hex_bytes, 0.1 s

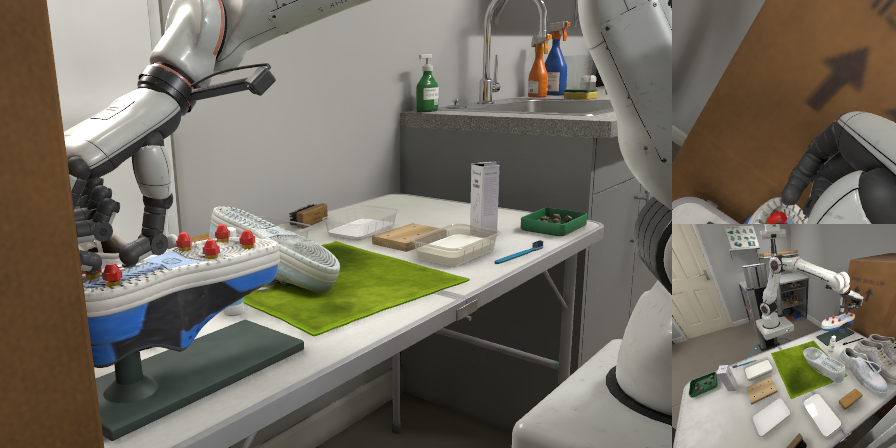R -241 207 650, -8 99 -8, -67 -11 -74, 9, tips 24 45 154, 25 88 156, 9 61 105, -14 57 94, -31 56 84. Base. Camera 1072, -1 24 97, 100 3 0

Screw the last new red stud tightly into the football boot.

8038087FB7F483D627EF7800800800800800800800800800800800800800800800800800800
